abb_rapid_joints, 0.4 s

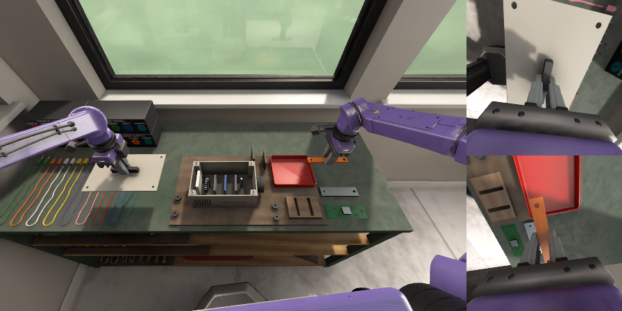R joints 118 58 41 89 84 77 -85, 529 -398 153, 0 0 -100, 99 -10 0, 21. L joints 111 54 55 93 -53 -86 -38, 537 319 180, 0 0 -100, 100 -9 0, 13. Torso joints 817. Base. Head -6 52. Camera 125 -7 727, 62 -6 -78, -10 -100 0
T_ROB_R: MoveAbsJ [117.7,58.2,40.5,89.1,84.0,77.4,-84.8], vmax, fine, tool0;
T_ROB_R: g_MoveTo 21.0;
T_ROB_L: MoveAbsJ [111.2,54.4,54.9,92.8,-53.3,-85.7,-37.7], vmax, fine, tool0;
T_ROB_L: g_MoveTo 13.4;
Set_torso [817.4];
Set_base [0.0,0.0,0.0];
Set_head [-5.7,51.5];

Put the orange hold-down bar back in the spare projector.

T_ROB_R: MoveAbsJ [115.3,49.0,45.1,96.6,83.9,75.1,-67.7], vmax, fine, tool0;
T_ROB_R: g_MoveTo 15.1;
T_ROB_L: MoveAbsJ [111.3,54.5,54.9,92.9,-53.3,-85.8,-37.6], vmax, fine, tool0;
T_ROB_L: g_MoveTo 7.4;
